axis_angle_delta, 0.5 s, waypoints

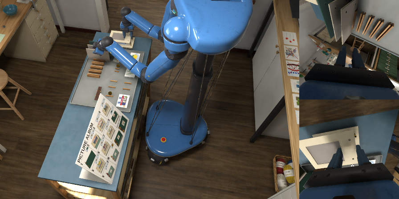R 403 -389 77, 0 0 -100, -100 8 0, 43. L 588 -128 188, 52 -39 -76, 15 92 -37, 22. Base. Camera 155 1089 1510, 3 -54 -84, -100 -6 1

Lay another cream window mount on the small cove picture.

right position: -1.9 0.1 -1.2; rotation: -0.25 -0.92 -0.29 0.1; gripper: 3.8
left position: 0.0 0.0 0.0
base: 0.0 0.0 0.0
